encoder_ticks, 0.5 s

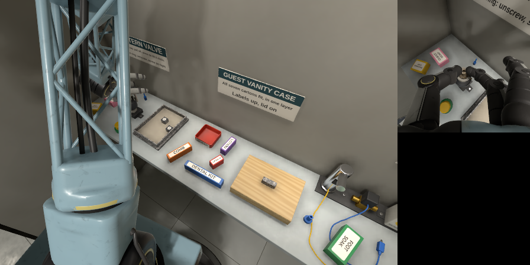R joints -13 35 35 125 38 -33 47, 616 463 174, 62 41 -67, 55 -84 0, 6, tips 0 -15 175, 30 95 176, 0 14 177, -30 95 176. Torso joints 552. Camera 102 -169 745, 55 29 -78, 41 -91 -5
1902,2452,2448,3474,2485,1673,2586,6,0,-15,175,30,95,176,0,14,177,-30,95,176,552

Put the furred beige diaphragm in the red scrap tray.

1902,2438,2448,3475,2495,1684,2581,0,0,7,163,30,94,176,0,-23,156,-30,95,176,552
